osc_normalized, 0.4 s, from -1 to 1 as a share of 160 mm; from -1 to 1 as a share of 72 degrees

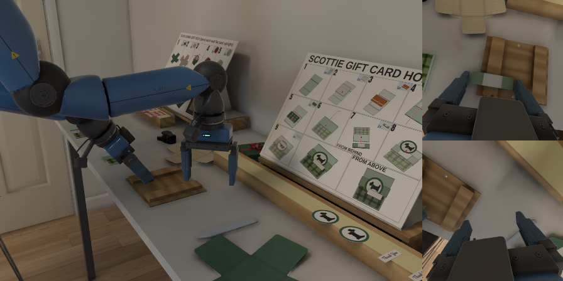R 531 -326 67, 0 0 -100, 62 -78 0, 94. L 458 -125 33, 57 -8 -82, -13 -99 0, 94. Base. Camera 37 -956 452, 58 73 -35, 78 -62 -1

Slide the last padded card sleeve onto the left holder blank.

[0.000, 0.000, 0.000, 0.000, 0.000, 0.000, -1.00, 0.000, -0.003, -0.001, 0.000, 0.000, 0.000, -0.81, 0.000, 0.000, 0.000]
